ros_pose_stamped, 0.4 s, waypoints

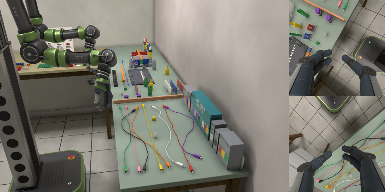R 415 -372 926, 0 0 -100, 66 75 0, 25, tips 0 -21 145, 12 21 146, -12 21 146. L 414 68 955, 32 -12 -94, -90 -36 -26, 25, tips 0 21 145, 12 -20 147, -12 -20 147. Base. Camera 385 -1465 1508, 18 88 -44, 98 -21 -2
right_pose: {position: {x: 0.4153, y: -0.3717, z: 0.9256}, orientation: {x: 0.350, y: 0.937, z: 0.001, w: 0.002}}
right_gripper: {position: 0.0250}
right_thumb: {thumb_x: 0.0000, thumb_y: -0.0214, thumb_z: 0.1452}
right_index: {index_x: 0.0115, index_y: 0.0207, index_z: 0.1463}
right_middle: {middle_x: -0.0115, middle_y: 0.0207, middle_z: 0.1463}
left_pose: {position: {x: 0.4141, y: 0.0680, z: 0.9547}, orientation: {x: -0.808, y: 0.563, z: -0.166, w: 0.044}}
left_gripper: {position: 0.0246}
left_thumb: {thumb_x: 0.0000, thumb_y: 0.0213, thumb_z: 0.1455}
left_index: {index_x: 0.0115, index_y: -0.0205, index_z: 0.1467}
left_middle: {middle_x: -0.0115, middle_y: -0.0205, middle_z: 0.1467}
base: {forward: 0.0000, left: 0.0000, turn_left: 0.000}

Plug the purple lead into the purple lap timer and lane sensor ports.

right_pose: {position: {x: 0.4177, y: -0.3729, z: 0.9240}, orientation: {x: 0.350, y: 0.937, z: 0.001, w: 0.000}}
right_gripper: {position: 0.0254}
right_thumb: {thumb_x: 0.0000, thumb_y: -0.0217, thumb_z: 0.1453}
right_index: {index_x: 0.0115, index_y: 0.0210, index_z: 0.1466}
right_middle: {middle_x: -0.0115, middle_y: 0.0210, middle_z: 0.1466}
left_pose: {position: {x: 0.4165, y: 0.0668, z: 0.9537}, orientation: {x: -0.808, y: 0.563, z: -0.165, w: 0.044}}
left_gripper: {position: 0.0248}
left_thumb: {thumb_x: 0.0000, thumb_y: 0.0212, thumb_z: 0.1457}
left_index: {index_x: 0.0115, index_y: -0.0209, index_z: 0.1468}
left_middle: {middle_x: -0.0115, middle_y: -0.0209, middle_z: 0.1468}
base: {forward: 0.0765, left: -0.0514, turn_left: -0.009}
